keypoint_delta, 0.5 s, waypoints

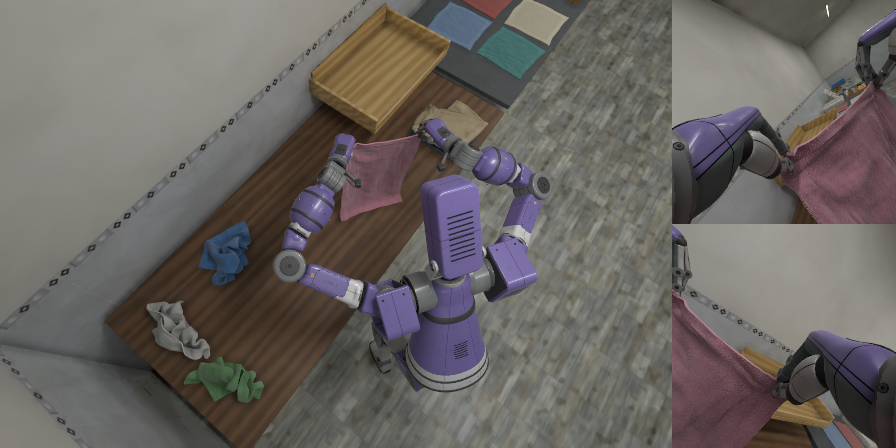R 322 1161 872, -30 82 49, -42 -58 70, 0, tips 17 38 125, 22 51 126, 9 51 127, -13 47 122. L 70 1156 810, 14 81 56, -20 58 -79, 0, tips 16 -41 125, 22 -53 126, 2 -49 127, -12 -47 122. Base. Camera 1583, 2 91 41, 100 -2 0

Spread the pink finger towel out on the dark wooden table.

R502444527481490505479488501t502534483i497481491m496487493r500500500 L500447504489490516485488515t503467483i497521491m504511493r500499500 B500500500
